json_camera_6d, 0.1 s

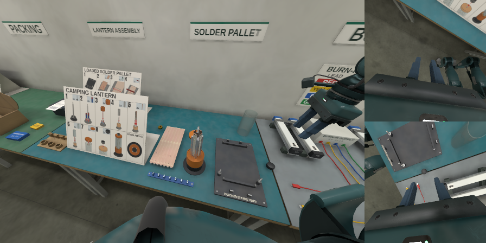R 396 26 403, -18 72 67, 34 -60 73, 46. L -506 132 282, 1 64 77, 100 -1 0, 25. Base. Camera 1279, 0 -77 -64
{"right": {"position": [0.396, 0.026, 0.403], "rotation": [-0.922, -0.361, 0.141, 0.343, -0.595, 0.726], "gripper": 0.046}, "left": {"position": [-0.506, 0.132, 0.282], "rotation": [-0.005, -0.768, 0.641, 1.000, -0.009, -0.003], "gripper": 0.025}, "base": [0.000, 0.000, 0.000]}

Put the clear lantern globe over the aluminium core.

{"right": {"position": [0.395, 0.026, 0.403], "rotation": [-0.922, -0.360, 0.141, 0.344, -0.596, 0.726], "gripper": 0.046}, "left": {"position": [-0.507, 0.133, 0.283], "rotation": [-0.005, -0.767, 0.642, 1.000, -0.009, -0.003], "gripper": 0.025}, "base": [-0.010, -0.025, 0.073]}
